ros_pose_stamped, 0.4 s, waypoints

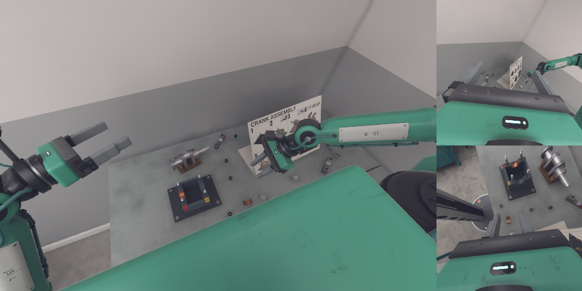R 349 -267 263, 9 59 -80, 99 -15 0, 40. L 444 97 518, 47 -88 -12, -83 -48 27, 110. Base. Head -22 54. Camera 122 -29 824, 54 -22 -81, -37 -93 0
right_pose: {position: {x: 0.3495, y: -0.2673, z: 0.2632}, orientation: {x: -0.719, y: -0.619, z: -0.240, w: 0.206}}
right_gripper: {position: 0.0404}
left_pose: {position: {x: 0.4441, y: 0.0965, z: 0.5177}, orientation: {x: 0.690, y: -0.291, z: 0.516, w: 0.417}}
left_gripper: {position: 0.1100}
base: {forward: 0.0000, left: 0.0000, turn_left: 0.000}
head: {pan: -0.384, tilt: 0.942}

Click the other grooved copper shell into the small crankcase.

right_pose: {position: {x: 0.3495, y: -0.2672, z: 0.1616}, orientation: {x: -0.719, y: -0.619, z: -0.240, w: 0.206}}
left_pose: {position: {x: 0.4442, y: 0.0960, z: 0.4158}, orientation: {x: 0.689, y: -0.291, z: 0.516, w: 0.417}}
head: {pan: -0.385, tilt: 0.942}
